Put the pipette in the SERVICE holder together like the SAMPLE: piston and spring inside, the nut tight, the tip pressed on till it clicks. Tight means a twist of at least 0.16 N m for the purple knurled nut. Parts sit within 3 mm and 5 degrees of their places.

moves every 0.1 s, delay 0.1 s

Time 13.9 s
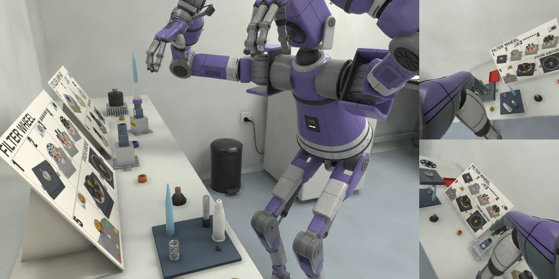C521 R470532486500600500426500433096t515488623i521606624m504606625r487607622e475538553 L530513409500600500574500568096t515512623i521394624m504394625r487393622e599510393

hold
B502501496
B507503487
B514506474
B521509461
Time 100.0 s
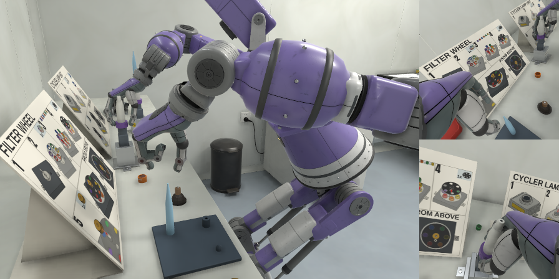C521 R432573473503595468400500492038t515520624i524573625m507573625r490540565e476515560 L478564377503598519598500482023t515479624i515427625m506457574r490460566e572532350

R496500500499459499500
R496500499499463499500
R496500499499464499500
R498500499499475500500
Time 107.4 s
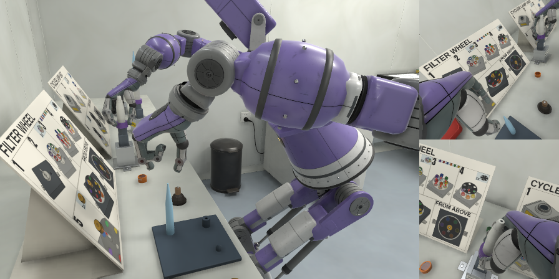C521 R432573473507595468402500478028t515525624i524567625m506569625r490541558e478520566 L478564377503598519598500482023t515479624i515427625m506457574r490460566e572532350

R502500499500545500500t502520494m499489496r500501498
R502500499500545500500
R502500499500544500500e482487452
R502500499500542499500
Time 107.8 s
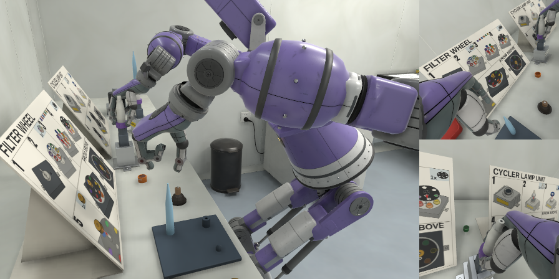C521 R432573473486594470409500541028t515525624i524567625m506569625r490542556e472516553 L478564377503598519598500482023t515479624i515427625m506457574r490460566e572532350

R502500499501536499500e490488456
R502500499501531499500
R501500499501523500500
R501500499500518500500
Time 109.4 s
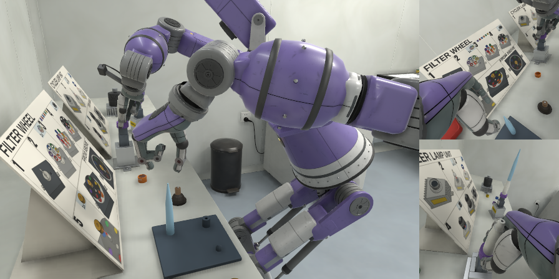C521 R432573473467594499499500600028t512526624i524567625m506570625r490542556e466511517 L478564377503598519598500482023t515479624i515427625m506457574r490460566e572532350

R501500499500515499500e503496485
R501500499501514500500e504495485
R500500500500498500500e499502503
Rt509519495i498491497e497504508
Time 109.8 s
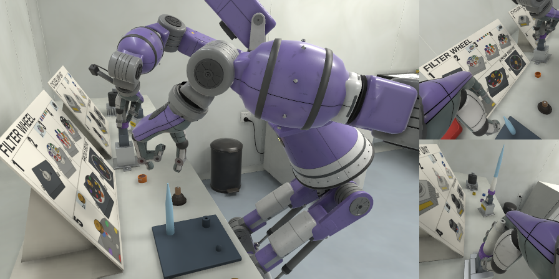C521 R432573472468595506517500598028t512526624i525567625m507570625r490543556e467509510 L478564377503598519598500482023t515479624i515427625m506457574r490460566e572532350

hold
hold
hold
R501500500500507500500e502497493
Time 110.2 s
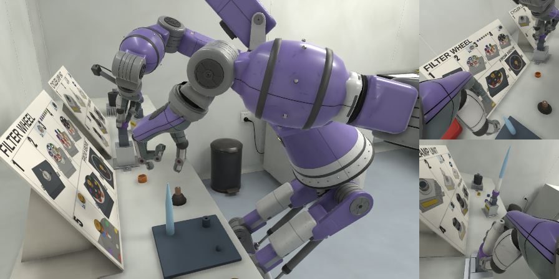C521 R432573472468595503510500600028t514525624i525567625m507569625r490543556e466510513 L478564377503598519598500482023t515479624i515427625m506457574r490460566e572532350

R501500500500514500500t507522494i497490497m499487495e504495488
R501500499500517500500
R501499499500517500500t508523493
R501500500500511500500i498489497
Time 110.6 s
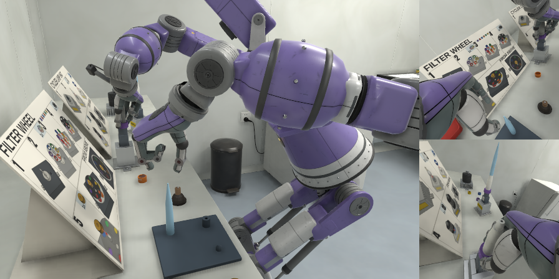C521 R432573472469595508527500596028t513525624i524567625m507569625r490543556e467509509 L478564377503598519598500482023t515479624i515427625m506457574r490460566e572532350

R501500500
hold
Rt511523494m499486495
R500500500500500500500
hold
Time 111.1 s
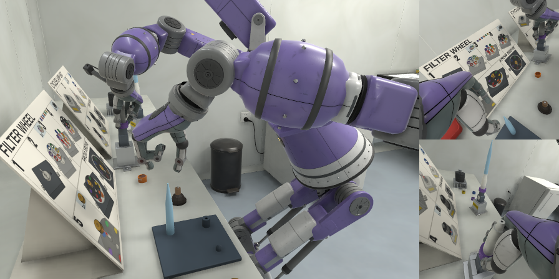C521 R432573472469595510532501595028t512525624i524567625m507569625r490543556e467510507 L478564377503598519598500482023t515479624i515427625m506457574r490460566e572532350

Rt512523493
hold
R500500500500500500500
hold
hold
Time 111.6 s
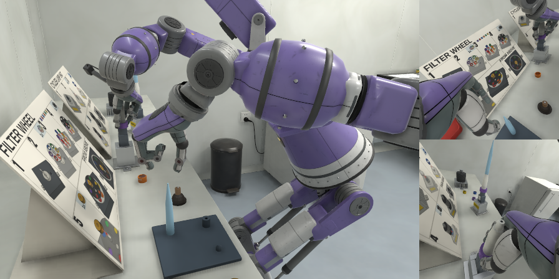C521 R432573472469595509531501595028t513525624i524567625m506570625r490543556e467510508 L478564377503598519598500482023t515479624i515427625m506457574r490460566e572532350

hold
Rt511522494
Rt506511498i499495499m499493498
Rt499500500i500501500m500500501
Rt496498500m500501500
Rt497498500i500503500m501502500
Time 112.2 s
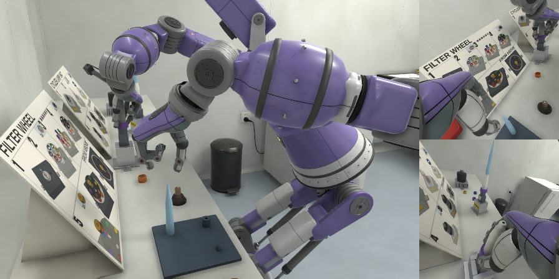C521 R432573473469595509531501595028t517525625i524566625m506570625r490543556e467510508 L478564377503598519598500482023t515479624i515427625m506457574r490460566e572532350

Rt498498499i500503500m500502499
Rt499497500i500504500m500503500
Rt500494500i500506500m500506500r500498504
Rm500504500r500499505
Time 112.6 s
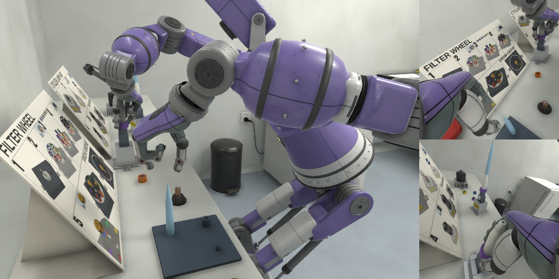C521 R432573472469595509531501595035t514522624i525571625m506573625r490543556e467510508 L478564377503598519598500482023t515479624i515427625m506457574r490460566e572532350

Rt501497500i499504500m500501500r500499505
Rr500499505
Rr500499505
Rr500499504
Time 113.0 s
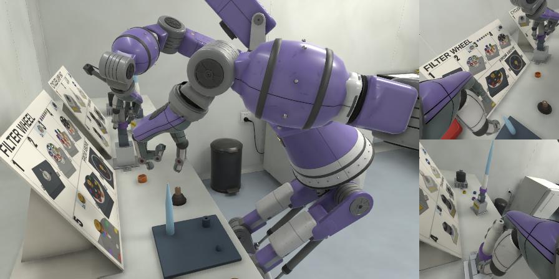C521 R432573472469595509531501595044t515517625i524576625m506576625r490541562e467510508 L478564377503598519598500482023t515479624i515427625m506457574r490460566e572532350

hold
hold
R501491500 L500508502t500497500i500503500
R502479501501496500500 L501517503t500496500i500505500
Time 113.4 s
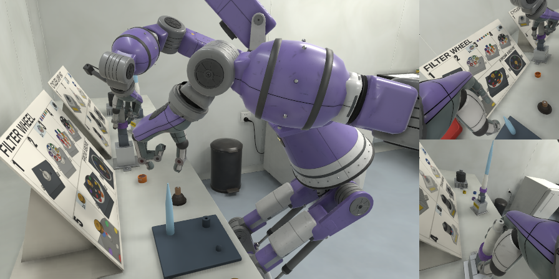C521 R432573472469595510531501595044t515517625i524576625m506576625r490540566e467510508 L478564377503598519598500482023t515479624i515427625m506457574r490460566e572532350

R503466501501490500500 L502526504t500496500
R502456501500486500500 L502530505t500499500i500501500
R501449502500484500500 L501530506t500495499i500505499m500500499r500500499
R501450503500484500500 L501527506t500501500i500501500m500499500r500500501
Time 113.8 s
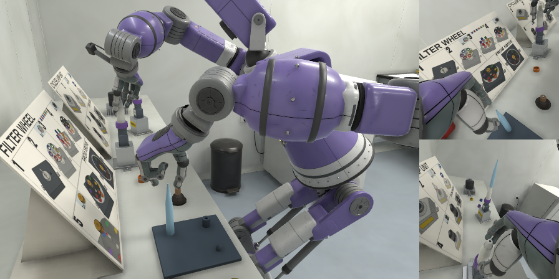C521 R433557473468595505517500599044t515517625i524576625m506576625r490540566e470503511 L479575379503598519598500482017t515475624i515431625m506457574r490460566e573531351

R504456510500483500500e516473522 L501522505t500497499i500504499m500500499r500499500
R508467520500482500500 L501515503t500500501i500500501m500500501r500500501
R512481532500482500500 L500507502t500499500i500502500
R515492541500482500500 L500503501t500495499i500506499m500500499r500500498
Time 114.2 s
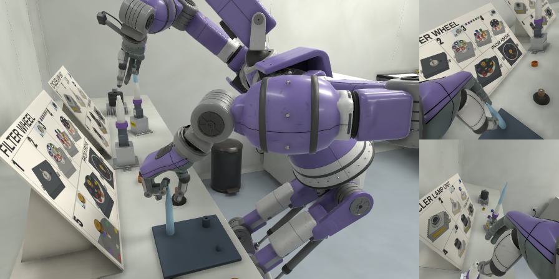C521 R435541478468595497492500600044t515517625i524576625m506576625r490540566e476492521 L479583381503598519598500482013t516473624i516433625m506457574r490460566e573530351

R517497545500482500500 Lt499500500i499499500m500500501r500500499
R517498546501482500500 Lm500500501r500500501
R517498546501482500500 Lr500500501
R517498545500482500500 Li500499500
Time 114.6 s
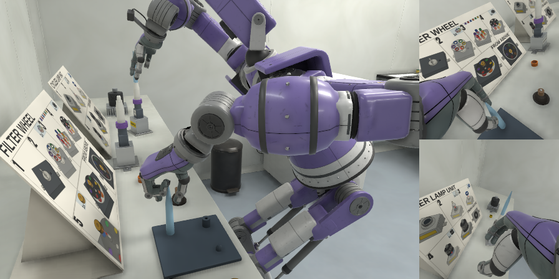C521 R442539496469594489466500594044t515517625i524576625m506576625r490540566e483492546 L479583381503598519598500482013t515473624i515433625m506457575r490460566e573530351

R517498545500482499500e526528561 Lt500501500
R517498544500482499500e524540557
R517498544500482499500e525548553
R517498545500483500500e531551549
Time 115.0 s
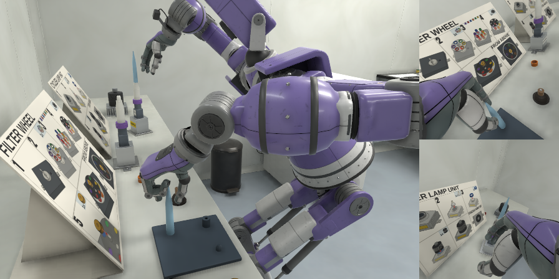C521 R450538515473594481442500581044t515517625i524576625m506576625r490540566e494503572 L479583381503598519598500482014t515474624i515433625m506457575r490460566e573530351

R517498545501483500500e537549542
R516498544501483500500e544546536
R515498542500483500500e548540528
R514498538500485500500
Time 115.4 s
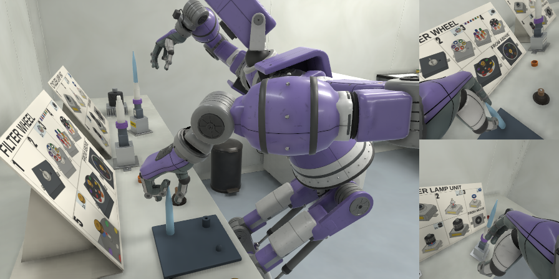C521 R457537533479594475423500564044t515517625i524576625m506576625r490540566e509524590 L479583381503598519598500482014t515474624i515433625m506457575r490460566e573530351

R511498530501488500500
R507499519501492500500
R503500509
R501500503500499499500
